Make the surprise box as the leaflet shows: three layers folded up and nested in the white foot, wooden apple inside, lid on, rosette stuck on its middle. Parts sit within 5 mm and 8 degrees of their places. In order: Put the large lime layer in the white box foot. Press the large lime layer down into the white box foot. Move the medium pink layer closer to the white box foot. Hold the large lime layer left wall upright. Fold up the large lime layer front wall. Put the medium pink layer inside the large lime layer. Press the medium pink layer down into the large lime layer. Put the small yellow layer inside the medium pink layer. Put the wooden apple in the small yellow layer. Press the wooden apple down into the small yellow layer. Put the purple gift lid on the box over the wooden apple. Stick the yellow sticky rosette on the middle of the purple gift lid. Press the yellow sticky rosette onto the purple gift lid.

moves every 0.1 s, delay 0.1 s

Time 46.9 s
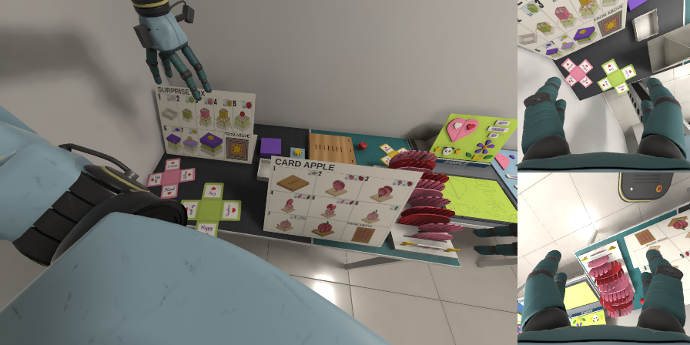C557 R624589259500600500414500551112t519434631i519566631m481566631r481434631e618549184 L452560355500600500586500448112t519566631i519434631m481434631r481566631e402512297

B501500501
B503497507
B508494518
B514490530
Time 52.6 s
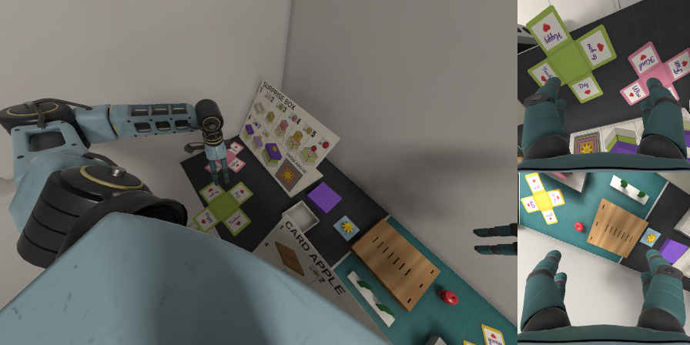C557 R624589259500600500414500551112t519434631i519566631m481566631r481434631e618549184 L464633340494600496469502595112t519566631i519434631m481434631r481566631e400560311

L529518478503473496500e512517507
L525513481503478496500e512512507
L519509485502483497500
L514506489501488498500
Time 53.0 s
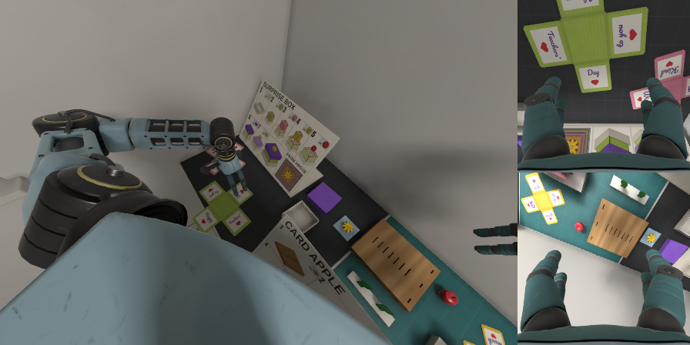C557 R624589259500600500414500551112t519434631i519566631m481566631r481434631e618549184 L474639334497600499443500582112t519566631i519434631m481434631r481566631e404567314

L508503493
L504502496500497499500
hold
L499500499
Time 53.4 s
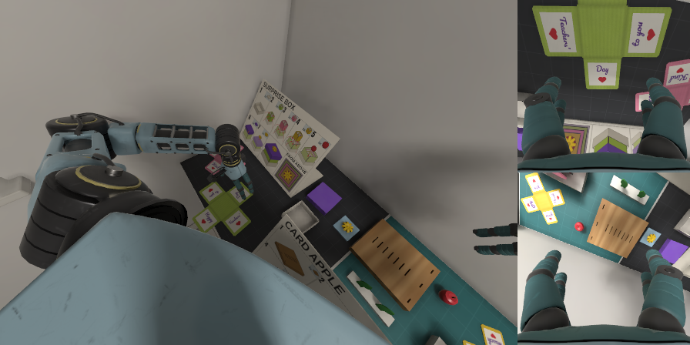C557 R624589259500600500414500551112t519434631i519566631m481566631r481434631e618549184 L478641331499600500433500574112t519566631i519434631m481434631r481566631e406569315

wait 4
L499499499
hold
hold
R490510503500502500500 Lt500489500i500511500m500511500r500489500
R481521508500505500500 Lt500488500i500512500m500512500r500488500
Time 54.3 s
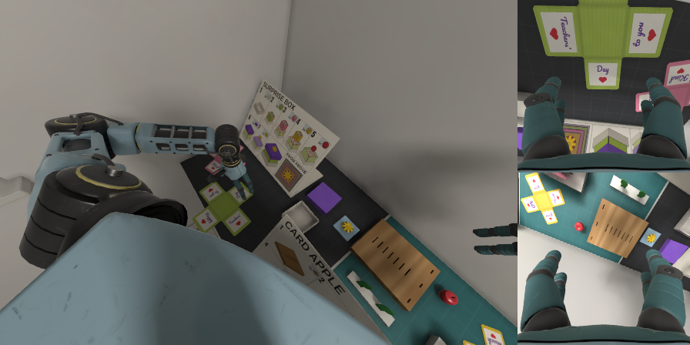C557 R624589259500600500414500551112t519434631i519566631m481566631r481434631e618549184 L478641330500600500433500574112t519566631i519434631m481434631r481566631e406569314

R470534513500509500500 L499500499t500489500i500511500m500511500r500489500
R462543517500512500500 L499502499t500490500i500511500m500511500r500489500
R457549518500515500500 L499511499t500492501i500512502m500512502r500488502
R454551519501516500500 L499522499t500497500i500503500m500503500r500497500
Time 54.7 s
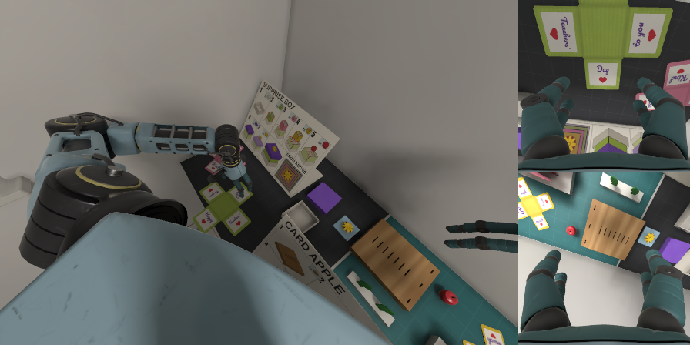C557 R616598263500600499419500558112t519434631i519566631m481566631r481434631e619551187 L478641330500600500433500574088t519552631i519447631m481447631r481553631e406569314

R453552520501517500500 L499534498t500495500i500508500m500508500r500492500
R453552520501518501500 L499540499t500481499i500528497m500528497r500472497
R454552520501517501500 L499539498t500495500i500507500m500507500r500493500
R456550519501515501500 L499533498t500506499i500492499m500492499r500508499
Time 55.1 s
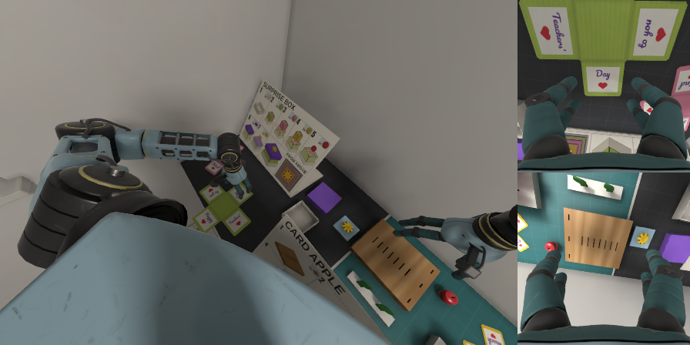C557 R602615270500600499431501573112t519434631i519566631m481566631r481434631e620556196 L478651330500600499433500574064t519541632i519461632m481461632r481539632e407573314

R462543516501512500500e498520534 L500525498
R470534512501509500500 L500519498
R481521507 L500516499
L500514499
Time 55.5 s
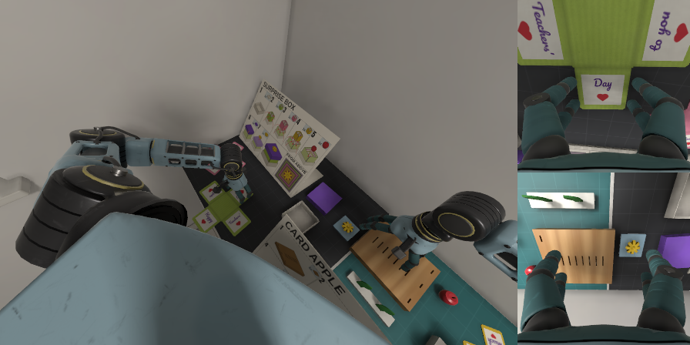C557 R589630275500600499443501582112t519434631i519566631m481566631r481434631e620563206 L478660330500600499433500574076t519547631i519455631m481455631r481545631e409577313

R496503500
L499505499
L499504499i500499500m500499500
hold
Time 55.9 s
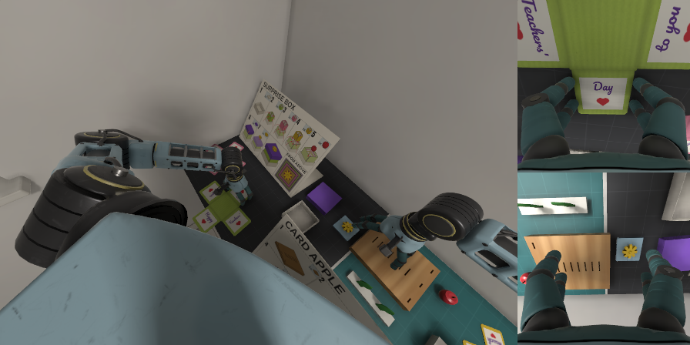C557 R587633276500600500445500583112t519434631i519566631m481566631r481434631e620564209 L479663330500600500433500574078t519547631i519453631m481454631r481547631e410579314

Lm500498500
hold
L499503499i500498500
L499501499m500498500
Lt500487500i500500501m500505500r500488500
L499500500i500501500m500501500
Lt500498500r500498500
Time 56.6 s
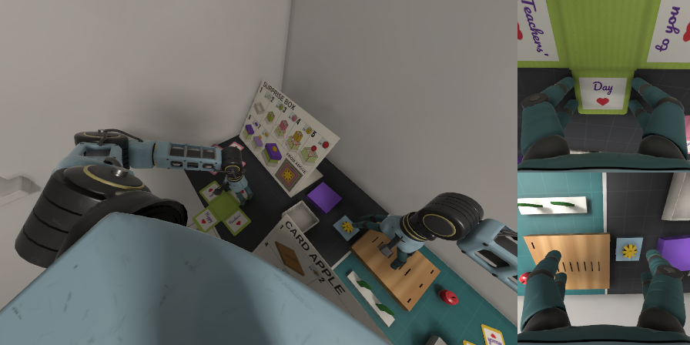C557 R587633277500600500444500583112t519434631i519566631m481566631r481434631e620564209 L478663330500600500433500574074t519542631i519452631m481454631r481544631e410579313

Lt500501500i500507500m500506500r500497500
Lt500495500i500516500m500516500r500489500
L499501499t500493500
L499496499t500493499i500513499m500513499r500489499
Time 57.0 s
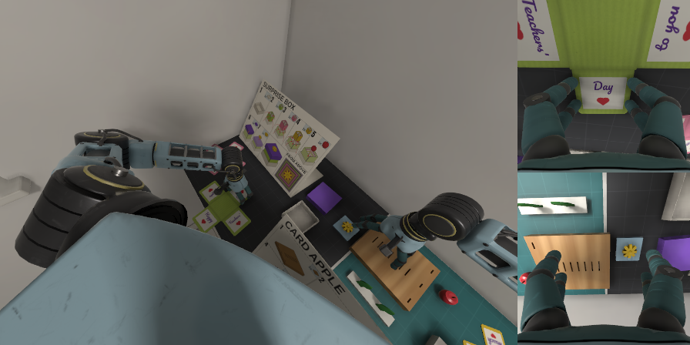C557 R587633277500600500444500583112t519434631i519566631m481566631r481434631e620564209 L478663330500600500433500574062t519538631i519460631m481460631r481538631e410579314

L499488499t500493499i500511499m500511499r500490499
L501474499
L504460499
L515455497500501500500
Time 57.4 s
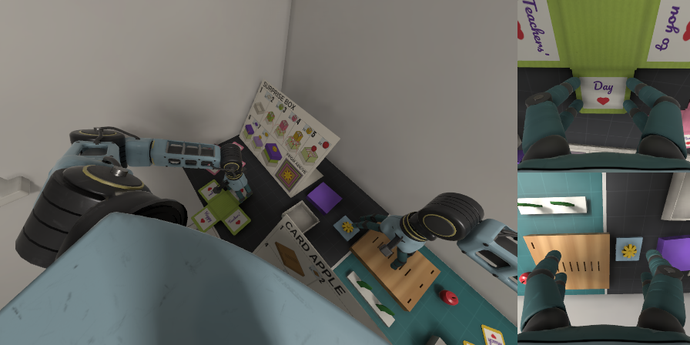C557 R587633276500600500444500583112t519434631i519566631m481566631r481434631e620564208 L479658330500600500433500574061t519538631i519461631m481461631r481538631e409577313

L532460495500502500500
L549468494500503500500e536519517
L562475493500503500500e551527520
L569478492500504500500e561528520
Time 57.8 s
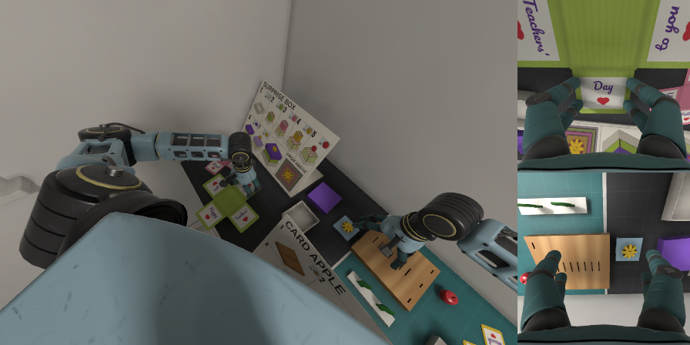C557 R587633276500600500444500583112t519434631i519566631m481566631r481434631e620564209 L487647329500600500434500575061t519538631i519461631m481461631r481538631e413577316

L572479491500504500500e568525518
L572480490500504500500
L572481488500504500500
L570483482501504500500
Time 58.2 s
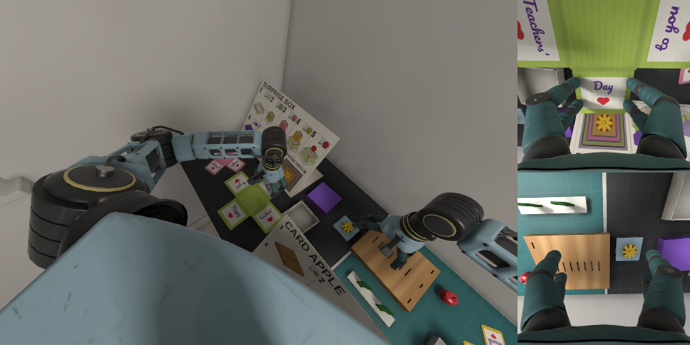C557 R586633276500600500445500583112t519434631i519566631m481566631r481434631e619564208 L512639326499600499437500578061t519538631i519461631m481461631r481538631e433586322

L568486474501504499500
L564491465501504499500
L560494459500504499500
L555502462500503499500
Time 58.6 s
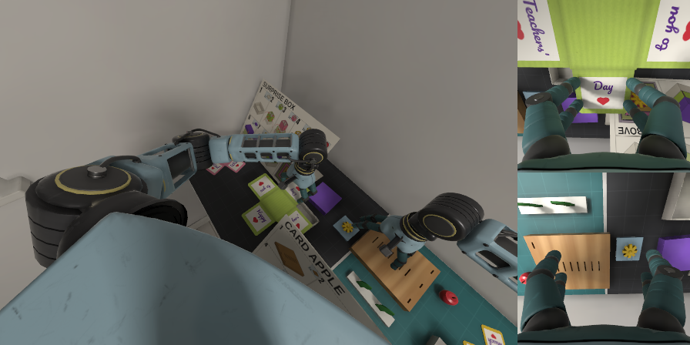C557 R586633276500600500445500583112t519434631i519566631m481566631r481434631e619564208 L534635318499600500441500581061t519538631i519461631m481461631r481538631e456589323

L549513471500503499500
L541526487
L531537503500502499500
L520540511
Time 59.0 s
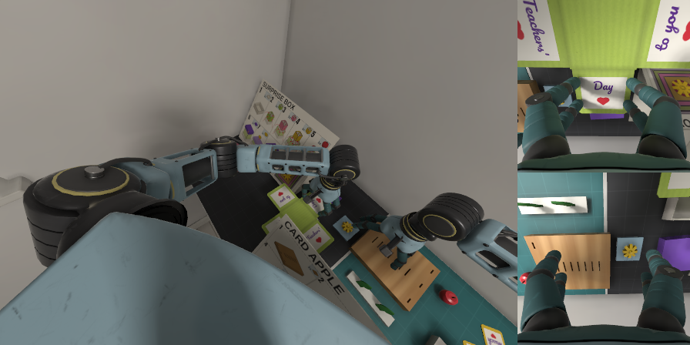C557 R586633276500600500444500583112t519434631i519566631m481566631r481434631e619564209 L549638310499600500443500582061t519538631i519461631m481461631r481538631e473590318

L510538511
L503529508
L500517504
hold
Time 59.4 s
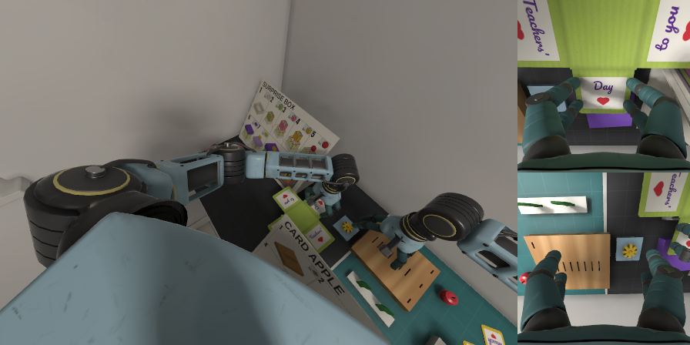C557 R586633276500600500444500583112t519434631i519566631m481566631r481434631e619564208 L555650312499600499444500583061t519538631i519461631m481461631r481538631e478591314

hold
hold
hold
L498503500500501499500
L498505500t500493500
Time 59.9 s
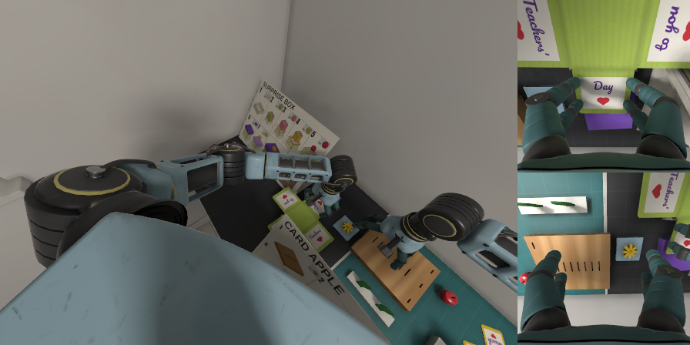C557 R586633276500600500444500583112t519434631i519566631m481566631r481434631e619564208 L555652313500600500444500583061t519538631i519461631m481461631r481538631e478591314

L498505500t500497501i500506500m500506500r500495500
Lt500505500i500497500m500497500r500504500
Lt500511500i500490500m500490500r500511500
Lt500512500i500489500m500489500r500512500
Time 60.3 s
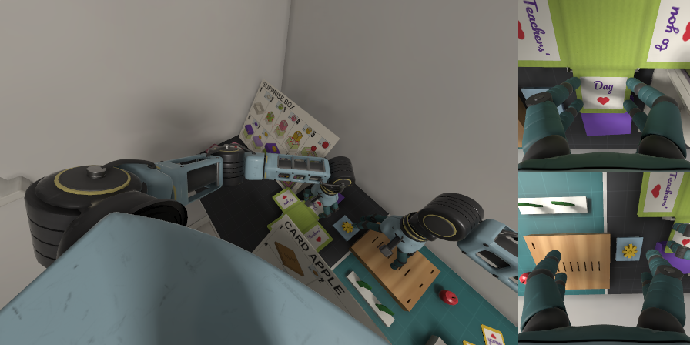C557 R586633276500600500444500583112t519434631i519566631m481566631r481434631e619564208 L555654313500600500445500583061t519538631i519461631m481461631r481538631e478592314

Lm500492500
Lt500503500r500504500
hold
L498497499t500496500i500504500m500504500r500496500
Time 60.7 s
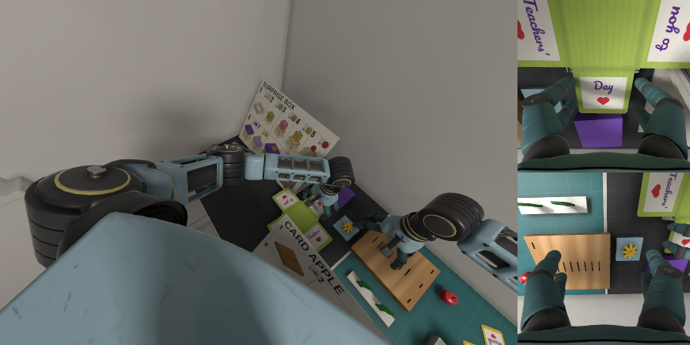C557 R586633276500600500444500583112t519434631i519566631m481566631r481434631e619564208 L554654313500600500445500583083t519550631i519451631m481451631r481549631e478592314

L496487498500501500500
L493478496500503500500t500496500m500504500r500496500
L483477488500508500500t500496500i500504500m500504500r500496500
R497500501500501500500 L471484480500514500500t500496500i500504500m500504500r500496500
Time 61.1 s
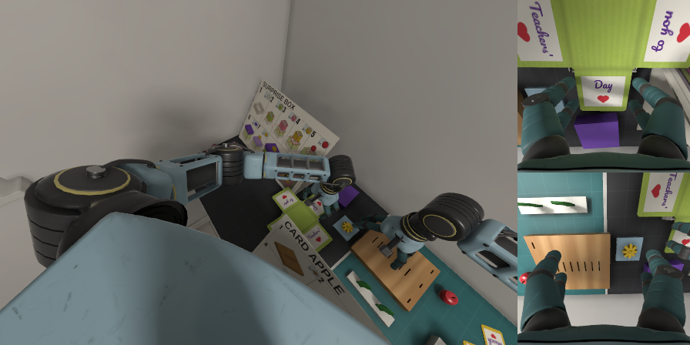C557 R586633276500600500444500583112t519434631i519566631m481566631r481434631e619564208 L554651313500600500446500584076t519546631i519454631m481454631r481546631e477591315

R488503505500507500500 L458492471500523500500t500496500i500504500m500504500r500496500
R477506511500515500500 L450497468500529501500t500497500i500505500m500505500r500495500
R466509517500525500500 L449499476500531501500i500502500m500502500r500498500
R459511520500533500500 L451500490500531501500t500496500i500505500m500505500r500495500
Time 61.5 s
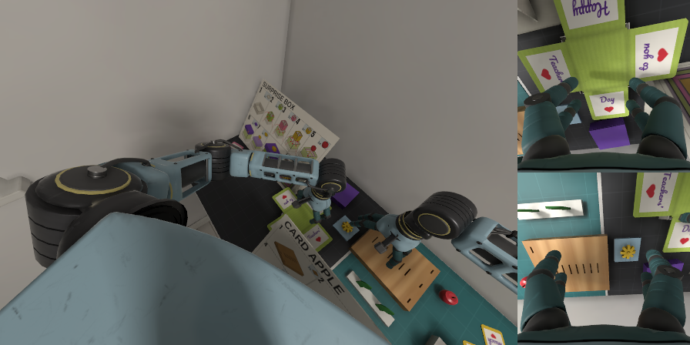C557 R584634278499600500450500587112t519434631i519566631m481566631r481434631e619566211 L543647305501600500465500594067t519542631i519458631m481459631r481542631e467592319

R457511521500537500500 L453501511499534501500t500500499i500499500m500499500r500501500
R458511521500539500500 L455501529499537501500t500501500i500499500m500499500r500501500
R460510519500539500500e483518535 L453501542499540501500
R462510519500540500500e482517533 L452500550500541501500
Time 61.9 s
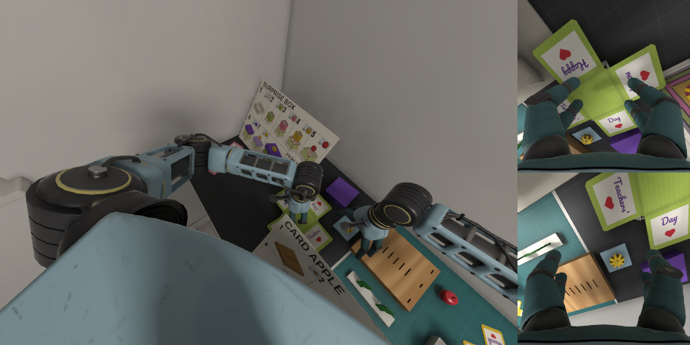C557 R571637284500600499486500599112t519434631i519566631m481566631r481434631e615572223 L528647306501600500501500600064t519540631i519460631m481460631r481540631e453589323

R462510518501540500500 L450500553500540500500
R463510518501540500500 L450499554500537500500
R462510518501539500500 L450499554500530500500
R461510518501539500500 L450499554501521500500
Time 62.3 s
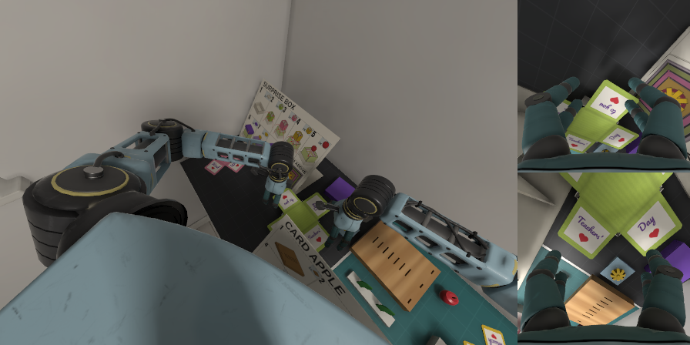C557 R559641291500600499531501595112t519434631i519566631m481566631r481434631e609578233 L513647322500600499544500590066t519541631i519459631m481459631r481541631e437581326

R459511519500539500500 L450500555501512501500
R458511520501538500500 L449500555501506501500
R461511519501533500500 L449500555
R467509516501526500500 L449500554
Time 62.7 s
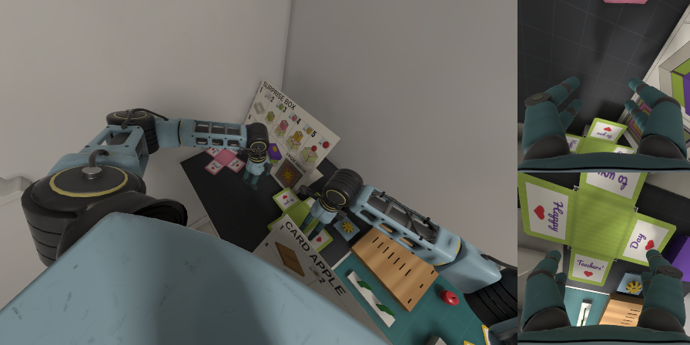C557 R546644297500600499568501573112t519434631i519566631m481566631r481434631e599585242 L497647341500600500560500580066t519541631i519459631m481459631r481541631e424574325

R478506510501516500500 L450500553
R489502504 L453500551
L459499544
L467499535
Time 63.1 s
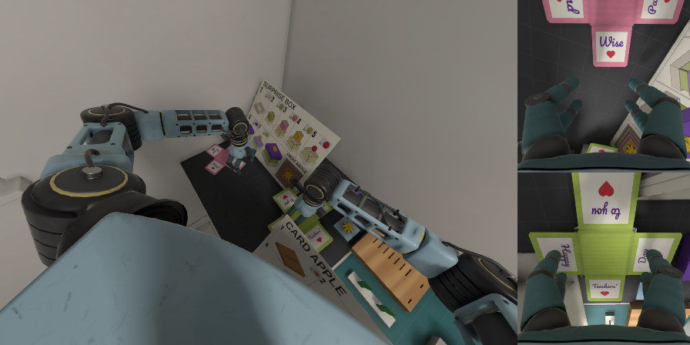C557 R538647301500600500583500556112t519434631i519566631m481566631r481434631e592588247 L481648358500600499561500579066t519541631i519459631m481459631r481541631e417569322

L479499522
hold
hold
hold
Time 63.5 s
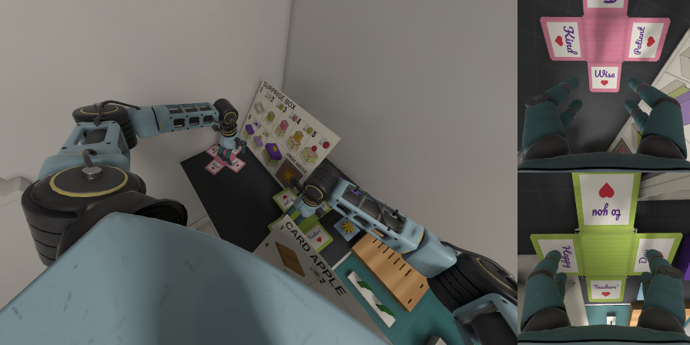C557 R538647301500600500583500555112t519434631i519566631m481566631r481434631e592589247 L472648368500600500561500579066t519541631i519459631m481459631r481541631e416568322

hold
hold
R500500499
hold
L502499498
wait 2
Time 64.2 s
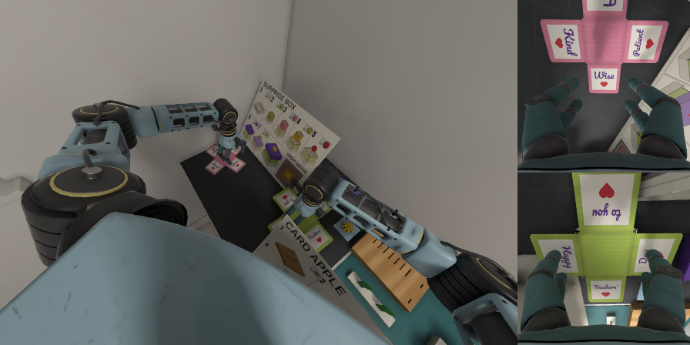C557 R537647301500600500583500555112t519434631i519566631m481566631r481434631e591589247 L472648368500600500561500579066t519541631i519459631m481459631r481541631e415568322

hold
hold
Rt500505502i500498501m500498501r500502501
Rt500530509i500487505m500487505r500513505
Rt500558507i500468509m500468509r500532509
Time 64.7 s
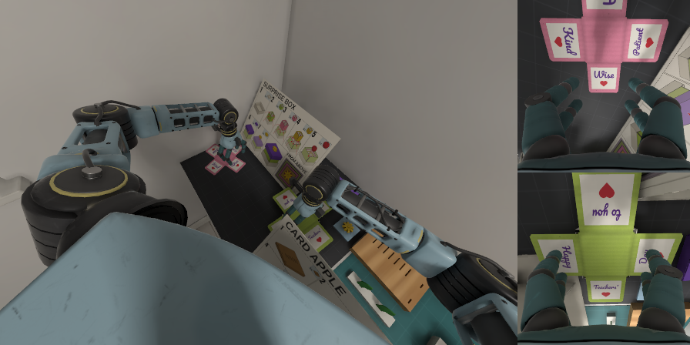C557 R537647301500600500583500555111t519437633i519565632m481565632r481435632e591589247 L472648368500600500561500579066t519541631i519459631m481459631r481541631e416568322

Rt500577494i500452508m500452508r500548508
Rt500572478i500454503m500454503r500546503
Rt500544480i500472500m500472500r500528500
hold
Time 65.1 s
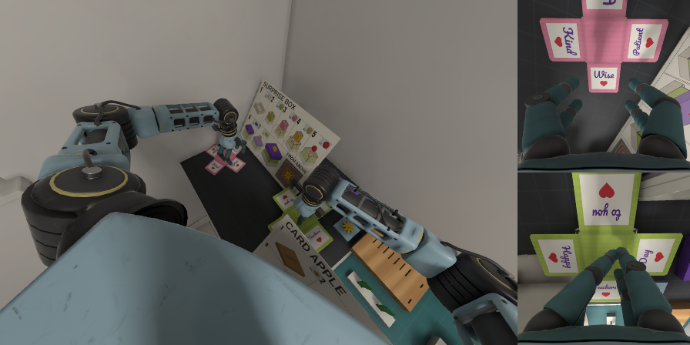C557 R537647301500600500583500555000t519516631i519526641m481518641r481482641e591589247 L472648368500600500561500579066t519541631i519459631m481459631r481541631e416568322

Rt500514490i500486499m500495499r500505499
Rt500513490i500487499
R500501501497500501500t500512490i500484499 L500505498t500499500
R500504504493500502500t500513489i500485499e492496510 L500515498
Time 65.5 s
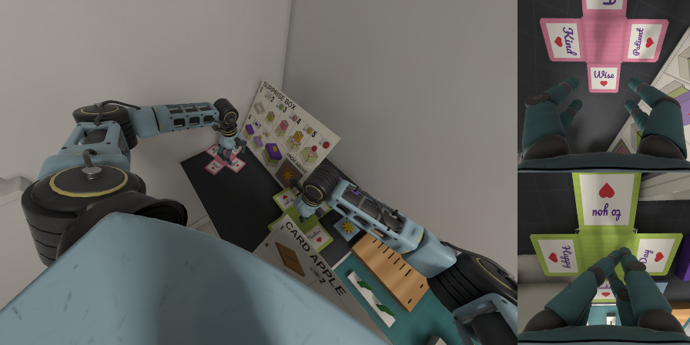C557 R537647302500600500583500555000t519518629i519529641m481510639r481490639e591589247 L472648368500600500561500579066t519541631i519459631m481459631r481541631e416568322

R500506507489500503500t500513488 L501524498
R500508507488500503500i500486499 L501529499
R500509506490500502500t500514488 L501527499
R500510503493500501500t500515486i500487499 L500522498
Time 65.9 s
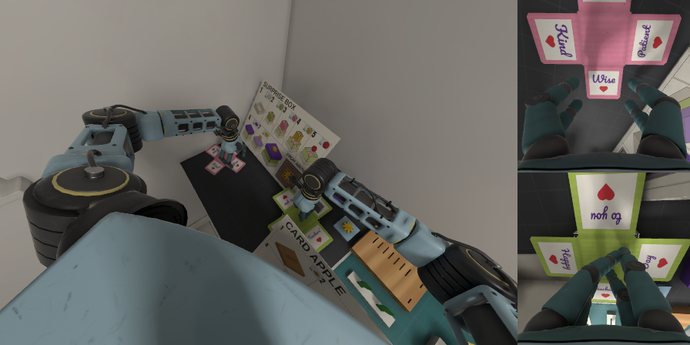C557 R537649304497599488583509555000t519518628i519528641m481510639r481490639e588588250 L472655368500600500561500579065t519540631i519459631m481459631r481541631e417571322

R500509500i500485499 L500517498
R501510499i500481498 L500515498
R501511498t500514486i500480498 L501512499
R501513498
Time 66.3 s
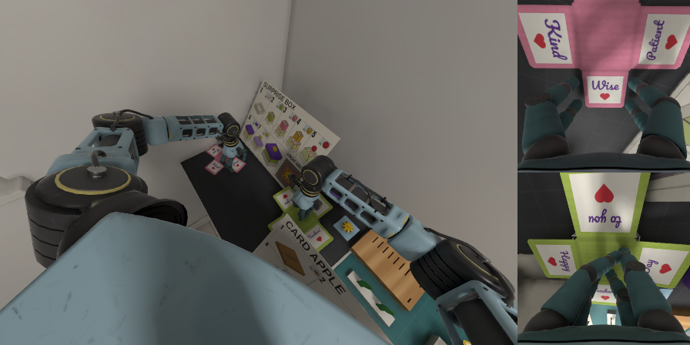C557 R538651305497599485583510554000t519518627i519528641m481510639r481490639e586588253 L472662368500600500561500579065t519540631i519459631m481459631r481541631e420574323

R500514498t500514486i500478497 Lt500488500i500511500m500512500r500488500
R500514498t500514486i500477497
R500515498t500514486i500476497 Lt500490500i500512500m500512500r500488500
R500515498t500514485i500474496 Lt500497499i500506499m500505499r500495499
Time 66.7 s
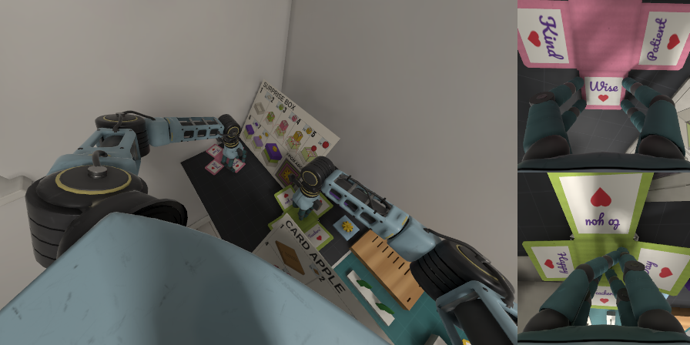C557 R538651306498599487583509554000t519516627i519526641m481510639r481490639e586588254 L473663369500600500561500579048t519531631i519467632m481467631r481532631e421575324

R499515498i500475496 Lt500494498i500509498m500509498r500491498
R499514497i500474495 Lt500493499i500510498m500510498r500491498
Ri500487498r500501500 Lt500493499
R499511498i500492499 L500501500
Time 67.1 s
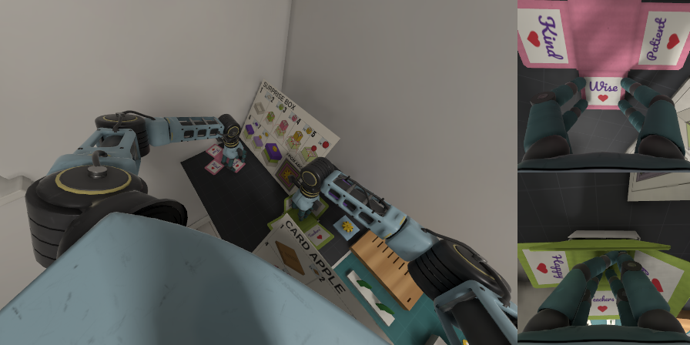C557 R538653305498599485583510554000t519514627i519523641m481510639r481490639e585589253 L472663368500600500561500579046t519530631i519468631m481468631r481530631e421575324

R499511498500500501500t500515486i500490499
R500511498503500500500t500515487i500484498r500499500
R500511497506500500500t500514488i500487499r500498501
R500510497507500499500i500486499
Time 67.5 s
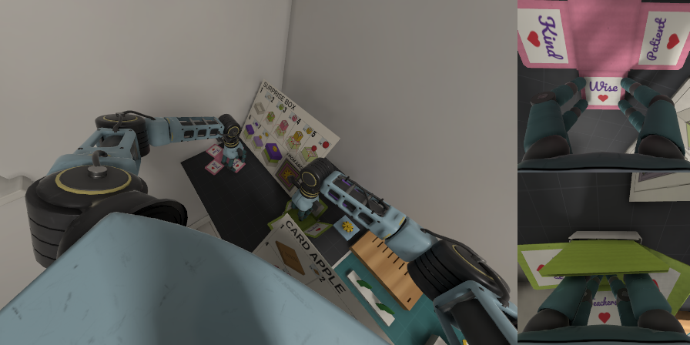C557 R537653305498599486583510555000t519515625i519525641m481510639r481492639e585589253 L473663368500600500561500579046t519530631i519468631m481468631r481530631e421575324

R500509497508500499500i500489499r500497501 L501497499
R500506497507500499500t500514489i500494500 L503490496
R500505497506500499500i500497500r500494501 L506478492500496500500
R500504497505500499500i500497500 L508463488500490500500
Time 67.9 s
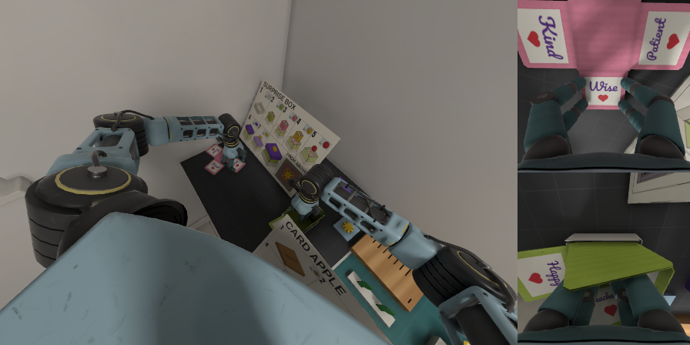C557 R537655304499600493583505555000t519515626i519526641m481510639r481491640e587590250 L473661367500600500561500579046t519530631i519468631m481468631r481530631e420574322

Rt500513490i500496500 L514457485500480500500e491482501
R500505497503500500500t500512491i500492499r500494501 L521458483500470500500e498486504
R501506497 L530465483499462500500e506494506
R501507498r500493501 L535472484499458500500
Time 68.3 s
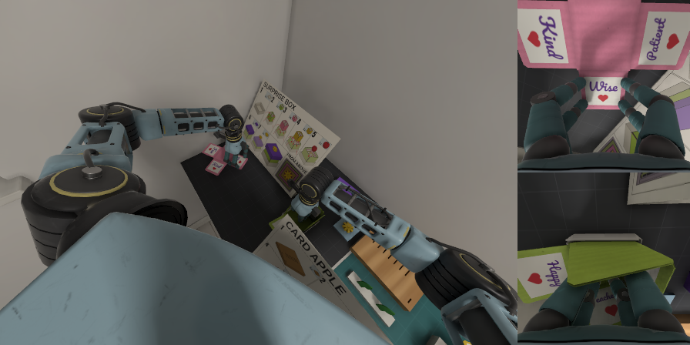C557 R537655304499600497583502555000t519518625i519530641m481510639r481491640e588590249 L478648363500600501541499591046t519530631i519468631m481468631r481530631e417569323

R501507498t500510492i500490499r500492501 L537477484499457500500
L538480483500457500500
Ri500489498r500492501 L539481483500457500500
Rt500509493i500488498 L540480483500457500500
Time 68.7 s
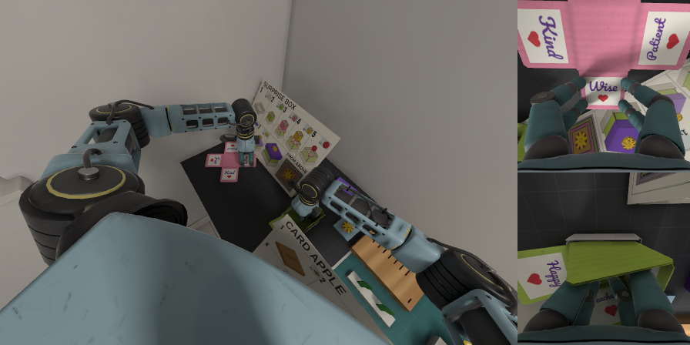C557 R537655304499600497583503555000t519519624i519529641m481510639r481491640e588590249 L488641359500600500500500600046t519530631i519468631m481468631r481530631e421570325

Rt500509493i500490499r500491501 L540480483500460500500
Ri500490499r500491501 L538481484500465500500
Rr500490501 L530485487500475500500
Rt500509494r500493500 L518491492500485500500
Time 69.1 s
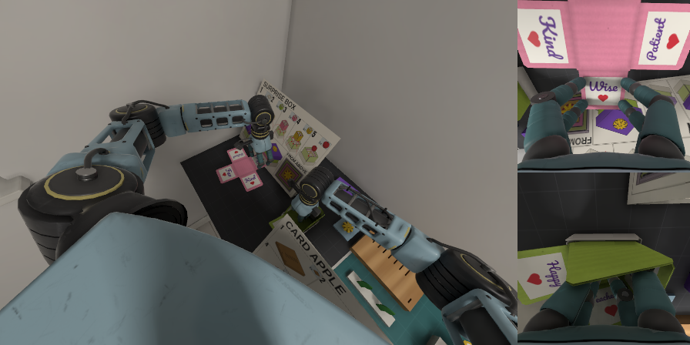C557 R537655304499600497583503555000t519520624i519529640m481510639r481491639e588590249 L502634353500600500452499588046t519530631i519468631m481468631r481530631e429572328

hold
Ri500490498r500496500
Ri500489498r500494501 L501499499499500499500
Ri500489499r500493501
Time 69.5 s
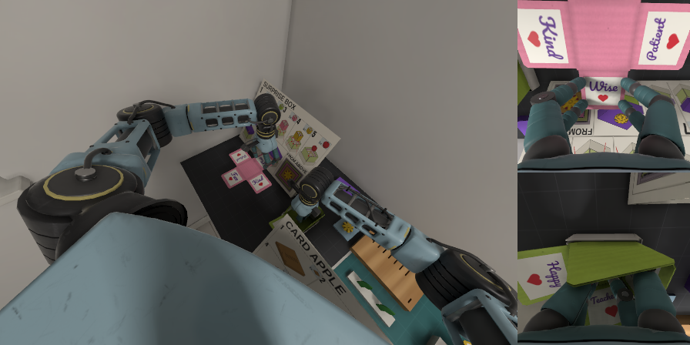C557 R537655304499600497583503555000t519521624i519531640m481510639r481491638e588590249 L505633352500600500445499583046t519530631i519468631m481468631r481530631e433573329

Rr500494502
Rt500507493r500493502 L501500499500500500500
Ri500488500r500495502
R502507498503500499500
R503507499t500507494i500488499r500496502
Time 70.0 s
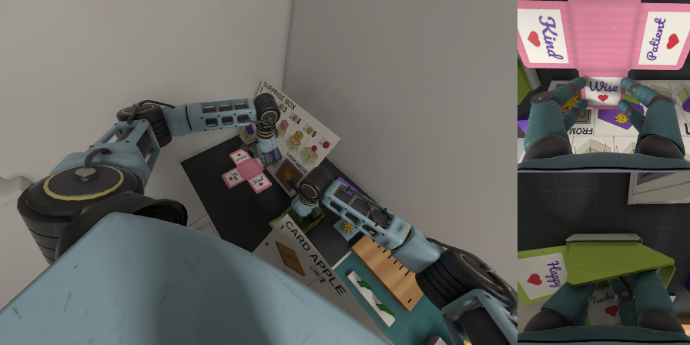C557 R537655304499600497583503555000t519521624i519531640m481510639r481491639e588590249 L505633352500600500445500583046t519530631i519468631m481468631r481530631e432573329

R504508500503500499500r500497501
Rr500496501
R505510501r500494501
R504509500t500507494r500494501
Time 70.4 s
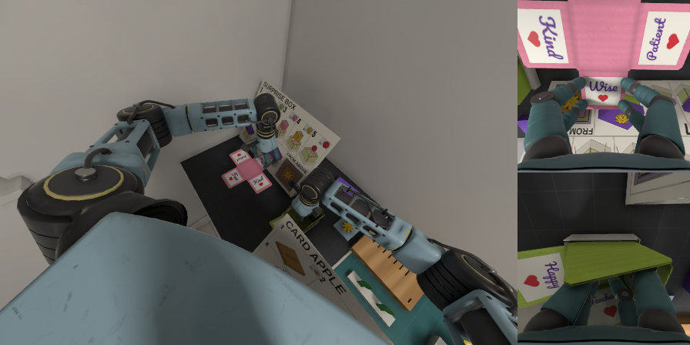C557 R538655305499600498583501555000t519521624i519530640m481510639r481492639e589590249 L505633352500600500445500583046t519530631i519468631m481468631r481530631e433573329

R503509499
hold
Rm500499500
R502507499501501500500r500489503
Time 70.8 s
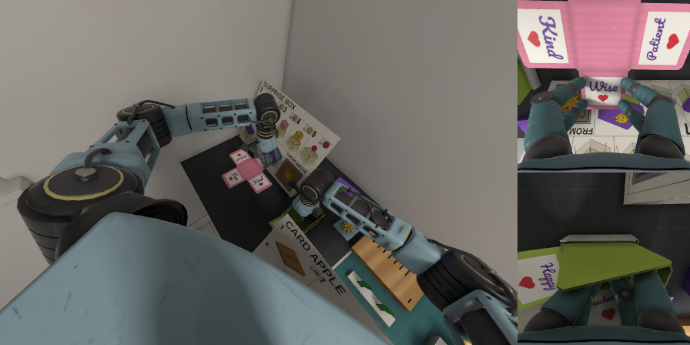C557 R538656305500600499583501556000t519521624i519529639m481511640r481497637e589590249 L505633352500600500445500583046t519530631i519468631m481468631r481530631e433573329

Rm500499500r500488503
Rt500508493i500490500r500486504
Rr500485504
Rt500508492r500483504
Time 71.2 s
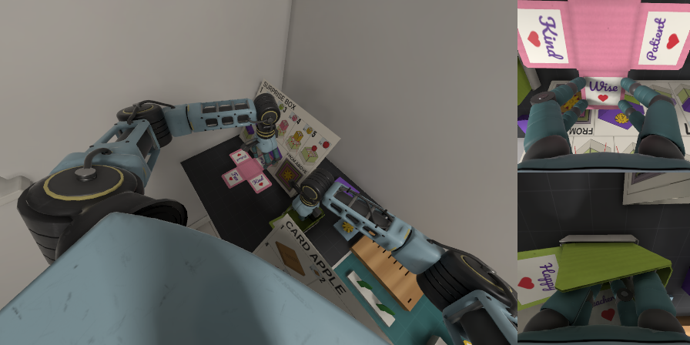C557 R539656305500600499583500555000t519520624i519529640m481512640r481498638e588591249 L505633352500600500445500583046t519530631i519468631m481468631r481530631e433573329

Ri500491500r500482503
Ri500491501
R501503498i500491500r500481503
R500496497500500502500i500486498r500480503
R497491495499501503500t500510492i500487498r500479503
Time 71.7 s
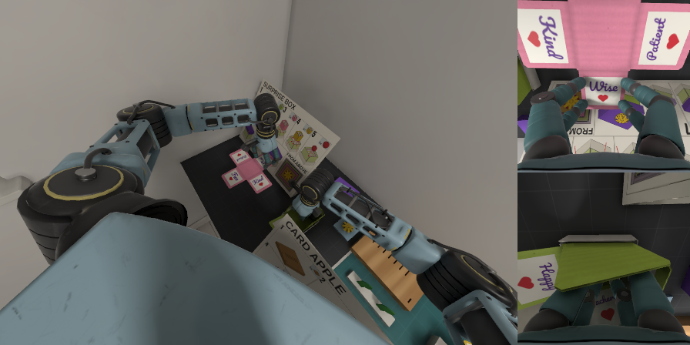C557 R539656305500600499583500556000t519518625i519528641m481512640r481497638e588590249 L505633352500600500445500583046t519530631i519468631m481468631r481530631e432573329

R492487492498501505500i500488498r500479503
R488487490497501505500i500491499r500480501
R485489489497500506500i500491499r500499500e500498500
R486493490497500505500t500509493r500509499
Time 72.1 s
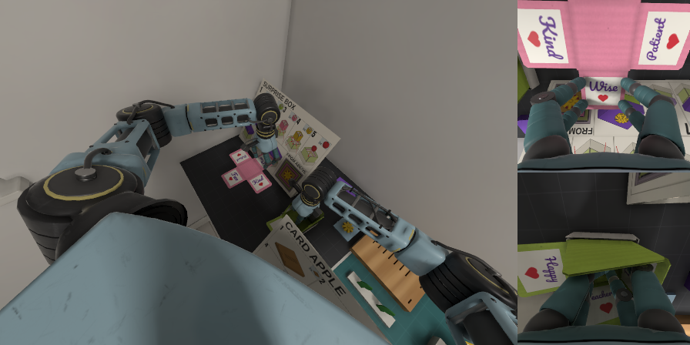C557 R536653303496600497583505555000t519519624i519529640m481510640r481477641e589590247 L505633351500600500445500583046t519530631i519468631m481468631r481530631e432572328

R491498492t500509494r500514499
R495502495i500489498r500511499 L500500499
R498504497i500489498
R499506498
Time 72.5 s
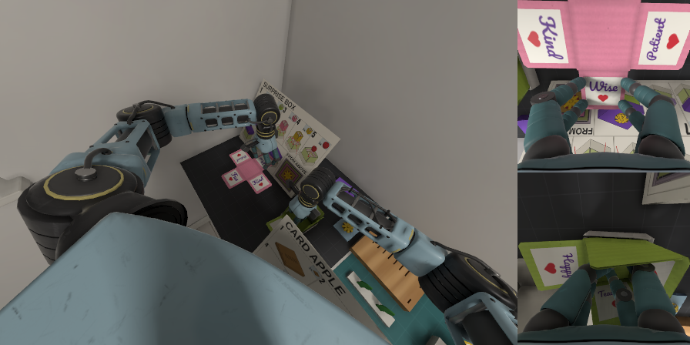C557 R533652301492600495583510555000t519521624i519530640m481510640r481485641e589591247 L505633351500600500445500583046t519530631i519468631m481468631r481530631e432573328

R500507498r500501500
R500507499r500499500
R501508499
R501509499i500488500
